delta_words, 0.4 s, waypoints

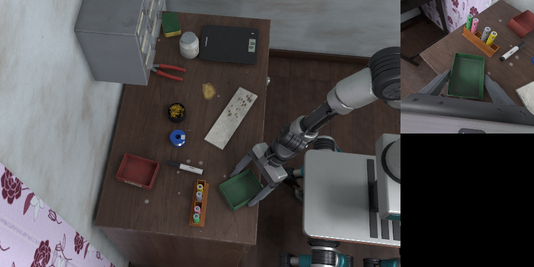R 115 1407 482, -49 83 -27, -49 0 87, 102. Camera 1425, -2 90 44, 100 2 0

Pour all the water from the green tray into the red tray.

R right 0 tipaway 0 close 15
